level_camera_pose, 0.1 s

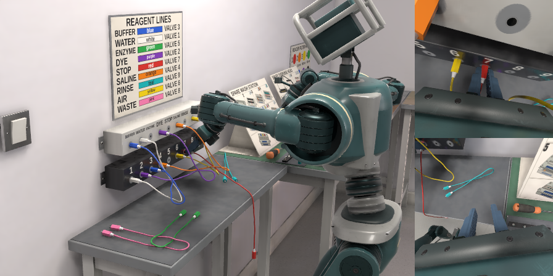R 259 477 1987, -57 82 7, 12 0 99, 30. L -56 546 1829, -60 75 29, 43 0 90, 12. Base. Camera 1516, 0 26 96, 100 -1 0
R565619747443582507512500599030 L486637707440575529543500590012 B500500500

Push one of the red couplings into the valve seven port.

R565619747443582507512500599036 L486636707440575529543500590030
